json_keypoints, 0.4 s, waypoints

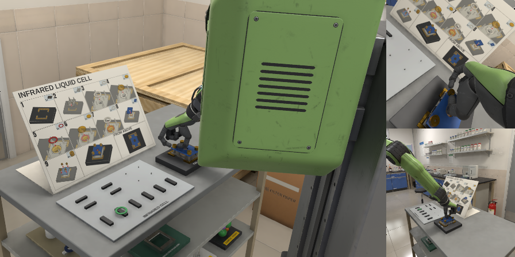R 198 -659 45, -1 1 -100, 92 -39 -1, 7, tips 13 32 106, 24 62 108, 7 45 69, -10 41 62. Base. Camera 135 488 658, 1 -91 -42, -100 -4 7
{"arm": {"points": [199.4, -660.9, 165.2, 186.0, -654.2, 45.4, 210.7, -664.7, 45.1], "thumb": [12.7, 31.8, 106.3], "index": [24.0, 62.1, 108.1], "middle": [6.7, 45.1, 69.4], "ring": [-9.9, 41.1, 61.6]}, "base": [0.0, 0.0, 0.000]}

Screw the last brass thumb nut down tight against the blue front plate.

{"arm": {"points": [199.5, -661.4, 165.5, 189.2, -655.9, 45.7, 207.6, -663.7, 45.4], "thumb": [11.5, 40.7, 104.9], "index": [24.9, 51.2, 105.5], "middle": [6.7, 45.1, 69.5], "ring": [-9.9, 41.5, 61.3]}, "base": [0.0, 0.0, 0.001]}
